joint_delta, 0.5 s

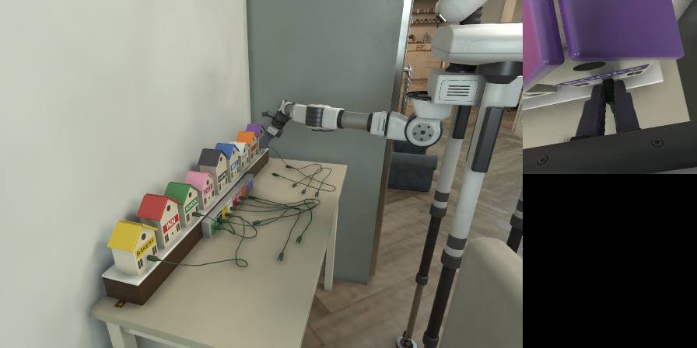R joints 7 91 99 55 -68 -70 -69, 909 -373 114, 50 0 -86, 1 -100 1, 12. Torso joints 668. Base. Camera 381 1132 642, 32 -86 -40, -94 -33 -3

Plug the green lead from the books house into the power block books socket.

R495503499512501496494516 B500500500
